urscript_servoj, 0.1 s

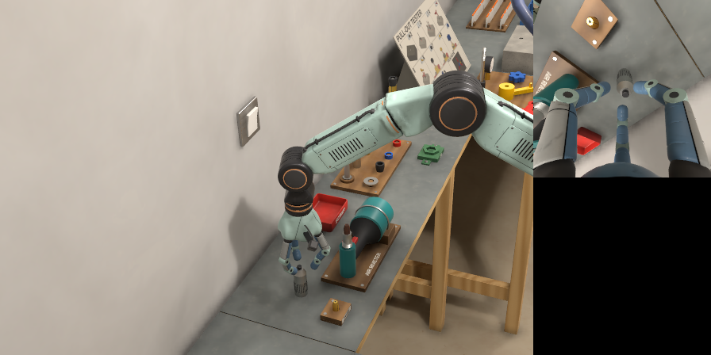R joints -26 43 71 -5 57 6, 542 269 911, 2 0 -100, 93 37 2, 39, tips 0 -28 146, 24 13 146, -24 15 147. Torso joints 263. Base. Camera -221 1320 1983, 52 -66 -54, -81 -58 -8
servoj([-0.4526, 0.7547, 1.2417, -0.0835, 0.9974, 0.1107])
rq_move(185)
set_thumb([0.000, -0.028, 0.146])
set_index([0.024, 0.013, 0.146])
set_middle([-0.024, 0.015, 0.147])
set_torso([0.263])
set_base([0.000, 0.000, 0.0000])

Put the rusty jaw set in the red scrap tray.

servoj([-0.4390, 0.6473, 1.2800, -0.0701, 1.0688, 0.1819])
rq_move(184)
set_index([0.024, 0.014, 0.146])
set_middle([-0.024, 0.015, 0.146])
